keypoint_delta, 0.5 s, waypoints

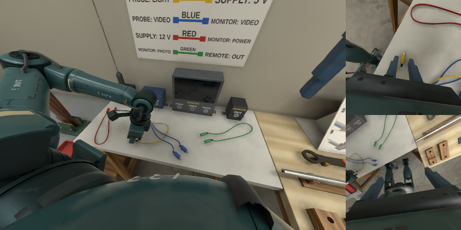R 257 94 120, 0 100 0, 90 0 -44, 110. L -170 414 272, -41 91 -2, -6 -1 100, 27. Base. Head 26 46. Camera 1301, 0 72 70, 100 0 0

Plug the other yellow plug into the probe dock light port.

R500500500 L498509502498499497499498497 B500500500
